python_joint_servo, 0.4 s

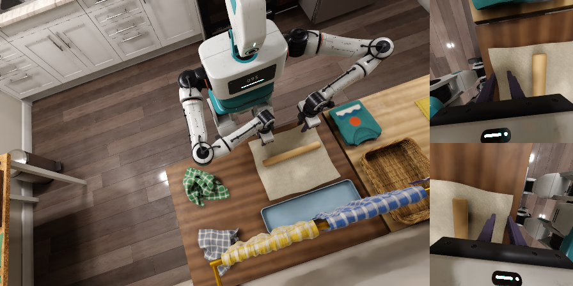R joints 81 14 -97 118 78 -86 17, 293 -1 834, 0 0 -100, -100 3 0, 33. L joints 91 59 -108 137 78 -78 -13, 303 214 841, 0 0 -100, 100 -3 0, 33. Torso joints 344. Base. Camera 662 -225 1976, -37 -1 -93, 33 93 -14
right.servo_j([1.416, 0.237, -1.699, 2.053, 1.364, -1.496, 0.290])
right.gripper.move(0.033)
left.servo_j([1.586, 1.031, -1.879, 2.384, 1.358, -1.363, -0.223])
left.gripper.move(0.033)
torso.move(0.344)
base.move(0.000, 0.000, 0.000)

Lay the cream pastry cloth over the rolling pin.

right.servo_j([1.387, 0.238, -1.738, 2.039, 1.316, -1.465, 0.287])
left.servo_j([1.539, 1.020, -1.906, 2.363, 1.296, -1.331, -0.217])
torso.move(0.345)
